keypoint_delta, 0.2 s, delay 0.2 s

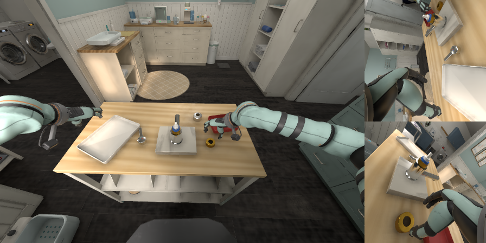R 147 467 354, 0 100 0, -79 0 61, 57, tips 12 4 105, 18 74 105, 3 74 106. L -366 349 333, -39 82 42, -74 -1 -67, 59, tips 13 -4 104, 18 -75 106, 3 -75 105. Camera 1352, 0 73 68, 100 0 0

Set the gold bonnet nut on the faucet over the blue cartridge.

R502537497503499498496499503t500499500i500499500m500499500 L500500500497500497503500503t500499500i500500500m500500500
